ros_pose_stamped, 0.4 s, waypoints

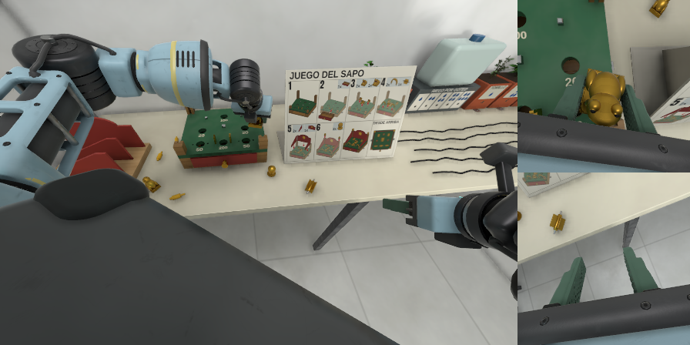R 467 -146 186, 52 24 -82, 43 -90 0, 49. L 633 285 150, 55 16 -82, 29 -96 1, 46. Base. Camera 182 36 501, 55 29 -78, 47 -88 0
right_pose: {position: {x: 0.4670, y: -0.1456, z: 0.1857}, orientation: {x: -0.930, y: -0.209, z: -0.296, w: 0.065}}
right_gripper: {position: 0.0493}
left_pose: {position: {x: 0.6326, y: 0.2854, z: 0.1496}, orientation: {x: -0.944, y: -0.142, z: -0.295, w: 0.042}}
left_gripper: {position: 0.0462}
base: {forward: 0.0000, left: 0.0000, turn_left: 0.000}

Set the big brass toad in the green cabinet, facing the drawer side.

right_pose: {position: {x: 0.4666, y: -0.1457, z: 0.1861}, orientation: {x: -0.930, y: -0.209, z: -0.296, w: 0.065}}
left_pose: {position: {x: 0.6221, y: 0.4013, z: 0.1316}, orientation: {x: -0.921, y: -0.252, z: -0.287, w: 0.080}}
left_gripper: {position: 0.0362}
base: {forward: 0.0002, left: 0.0001, turn_left: 0.000}
